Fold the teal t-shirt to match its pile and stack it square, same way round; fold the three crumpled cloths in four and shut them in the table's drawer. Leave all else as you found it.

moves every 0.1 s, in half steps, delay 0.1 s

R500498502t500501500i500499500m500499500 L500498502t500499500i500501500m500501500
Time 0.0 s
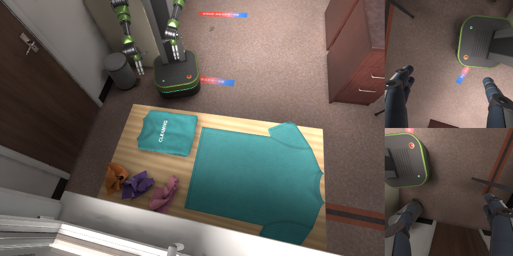C563 R372797533500600500511500401126t500425646i512574647m488574647e358708594 L434806572500600500488500599126t500575645i512426647m488426647e459714629

R498498502500504500500t500509500i500491500m500491500 L504498502500496500500t500491500i500509500m500509500
R496496504500512500500t500512500i500488500m500488500 L510494500500488500500t500488500i500512500m500512500
R490496506500524500500t500511500i500489500m500489500 L518490499500476500500t500489500i500511500m500511500
R484494510500536500500t500510499i500490499m500490499 L526484497500464500500t500489500i500511500m500511500
R480492509500544500500t500511500i500489500m500489500 L532480499500456500500t500489500i500511500m500511500
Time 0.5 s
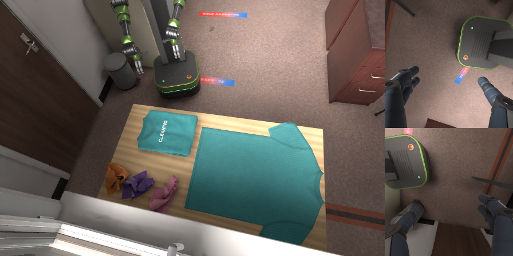C563 R372797533500600500506500400108t500436646i512562647m488562647e358709594 L435805572500600500483500599109t500564646i512438647m488438647e459714630

R478490509500548500500t500511500i500489500m500489500 L534480499500452500500t500489500i500511500m500511500
R478492509500548500500t500512500i500488500m500488500 L534480499500452500500t500489500i500511500m500511500
R480492511500548500500t500511500i500489500m500489500 L534480497498452500500t500489500i500511500m500511500
R480492509500548500500t500511500i500489500m500489500 L536480497498452500500t500489500i500511500m500511500
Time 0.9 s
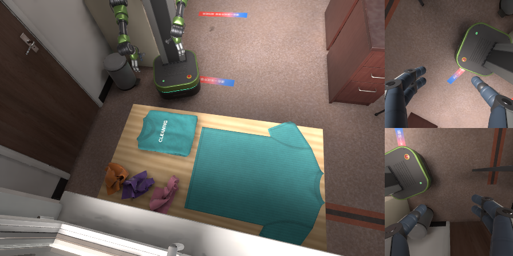C563 R368796535500600500480500402082t500450646i512549647m488549647e355710597 L441802571500600500458500591083t500551646i512451647m488451647e461714634

R480492509498548500500t500511500i500488500m500488500 L536480497500452500500t500489500i500511500m500511500
R478492509498548500500t500504500i500497500m500497500 L536478497500452500500t500499500i500501500m500501500
R478492511500548500500t500515497i500489498m500489498 L534478497500452500500t500490498i500508499m500508499
R480492511500548500500t500503499i500498499m500498499 L534478497500452500500t500495500i500504500m500504500
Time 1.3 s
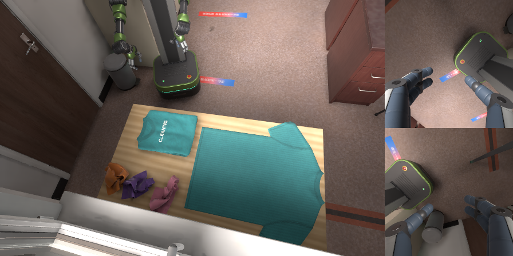C563 R365795536500600500454500411058t500462646i512537647m488537647e353711602 L447799570500600500435500576060t500539646i512462647m488462647e461714638

R480490509500548500500t500514497i500489498m500489498 L534480497500452498500i500505500m500505500
R480490511500548500500t500497501i500500501m500500501 L536480497500452498500t500490498i500508499m500508499
R478488509498548500500i500501501m500501501 L536478497500452500500t500499500i500501500m500501500
R480488511500548500500 L536476497498452500500t500502500
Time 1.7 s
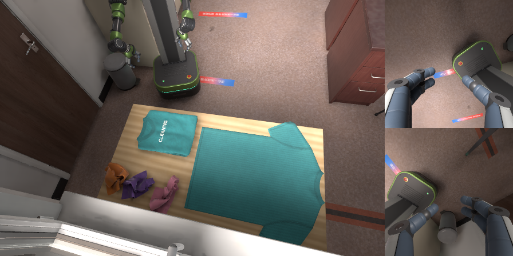C563 R361793537500600500431500428040t500472644i512529645m488529645e351712607 L452795570500600500416500555048t500532645i512467647m488467647e461714642

R480486509500548500500 L534476499500452500500
R480484509500548500500 L536476499500452500500
R478482509498548500500 L534472497500452500500
R478480511498548500500 L536472497500452500500
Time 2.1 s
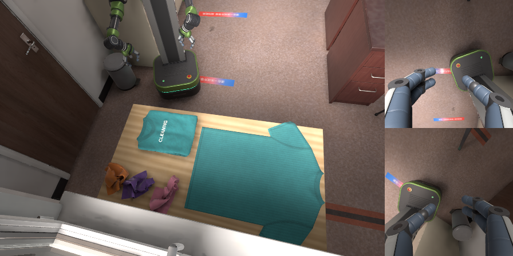C563 R358791539500600500414500449049t500466645i512532647m488532647e350713613 L458791569500600500405500530050t500534645i512467647m488467647e460714646

R478476511500548500500 L534470499500452498500
R480474511500548500500 L536470499498452498500
R480472509500548500500 L534470499498452498500
R480472509500548500500 L534470499498452500500
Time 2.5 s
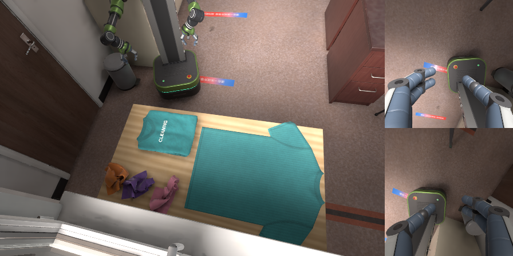C563 R354788540500600500403500475049t500466645i512532647m488532647e350714619 L464787568500600500400500502050t500534645i512467647m488467647e458713649

R480470509498548500500 L534468499500452500500
R480468511500548500500 L534466499500452500500
R480466511500548500500 L534464499500452500500
R480464511500548500500 L532464499500452500500
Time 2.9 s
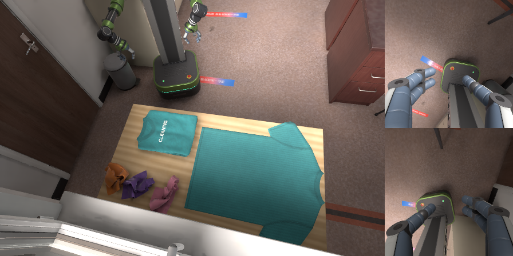C563 R351783541500600500400500503049t500466645i512532647m488532647e352714625 L470782568500600500403500474050t500534645i512467647m488467647e456713652

R480462509500548500500 L534462499500452500500
R480462511500548500500 L534462501500452500500
R480460509498548500500 L534462501500452500500
R480458511498548500500 L534460501500452500500
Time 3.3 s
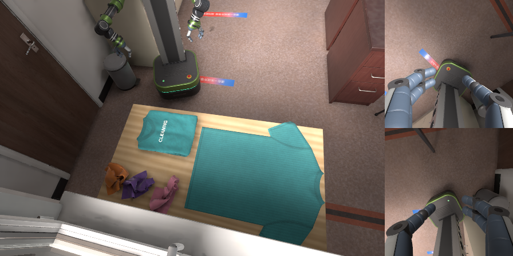C563 R347777543500600500405500530049t500466645i512532647m488532647e353714631 L475775567500600500414500449050t500534645i512467647m488467647e454712654

R480456511500548500500 L534460501500452498500
R480456511500548500500 L534460501500452498500
R480458511500548500500 L534460501500452498500
R478458511500548502500 L532460499500452500500
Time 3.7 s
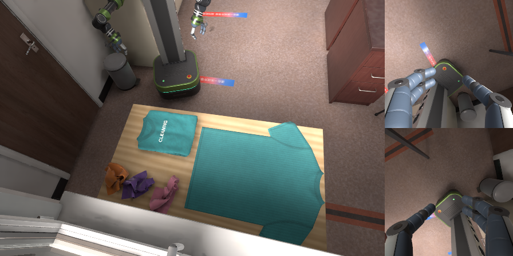C563 R344770544501600500417500555049t500466645i512532647m488532647e355713636 L481769567500600500432500427050t500534645i512467647m488467647e451712655

R478458509500548500500 L534460499500452500500
R480458509500548500500 L534460499498452500500
R480458509500548500500 L534460501498452500500
R480456511500548502500 L534460501500452500500
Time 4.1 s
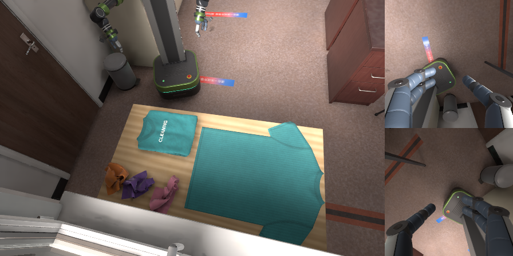C563 R340763546501600500435500576049t500466645i512532647m488532647e357713641 L487762567500600500454500411050t500534645i512467647m488467647e450712656

R480456511500548502500 L534460501500452500500
R482462511500542500500 L530464501500456498500
R484468508500534500500 L524470501500464498500
R490480506500524500500 L516480500500476498500
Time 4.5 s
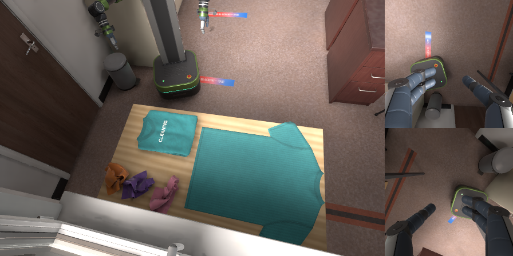C563 R337756547500600500458500591049t500466645i512532647m488532647e358712644 L492756567499600500480499402050t500534645i512467647m488467647e449712656

R494488504 L508490500500488500500
hold
hold
hold
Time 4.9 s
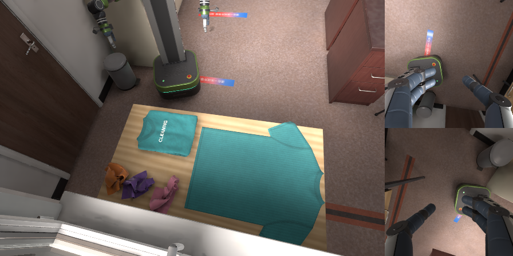C563 R336754548500600500468500595049t500466645i512532647m488532647e359712645 L494754566500600500491500400050t500534645i512467647m488467647e450712656

hold
hold
L500498502
R500498504 L500498504
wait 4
B501501500
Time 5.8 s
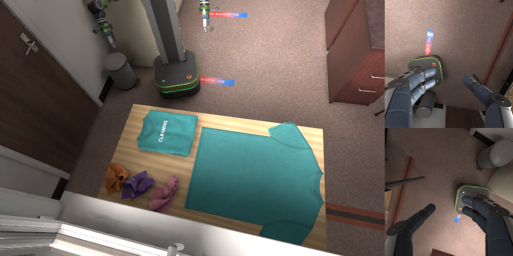C563 R336753548500600500468500595049t500466645i512532647m488532647e359712645 L494754567500600500491500400050t500534645i512467647m488467647e449712656

B503504499
R500500500 B507507498
B511511497
B514515496
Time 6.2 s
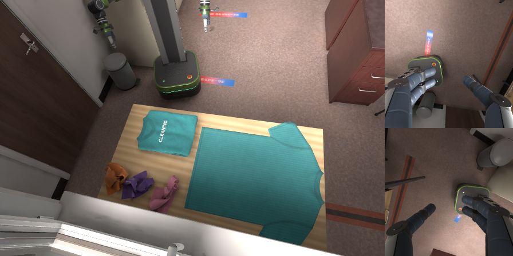C563 R337753547500600500468500595049t500466645i512532647m488532647e360712644 L496753565500600499490499400050t500534645i512467647m488467647e451712655

B517520495
B521523494
B525526493
B528529493
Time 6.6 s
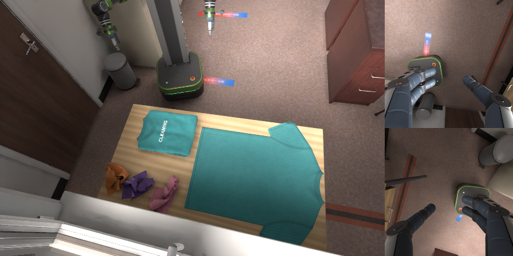C563 R344754541500600500470500595049t500466645i512532647m488532647e368712639 L504753557500600500489500401050t500534645i512467647m488467647e459712648

B530533492
B533536491
B536539490
B539541489
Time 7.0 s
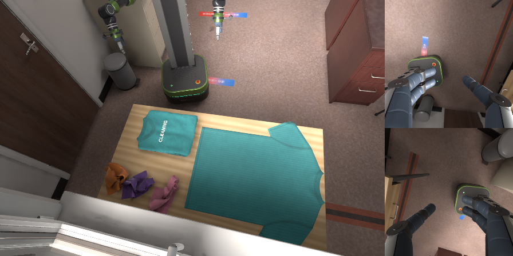C563 R357754532500600500472500596049t500466645i512532647m488532647e382712629 L516753544500600500486500401050t500534645i512467647m488467647e473712636

B542544488
B544547488
B546549488
B548551487
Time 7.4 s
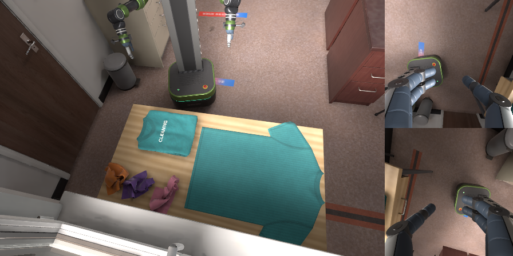C563 R373754518500600500475500597049t500466645i512532647m488532647e401712615 L533753525500600500483500401050t500534645i512467647m488467647e492712619

B550552486
B551554486
B552555486
B553557485
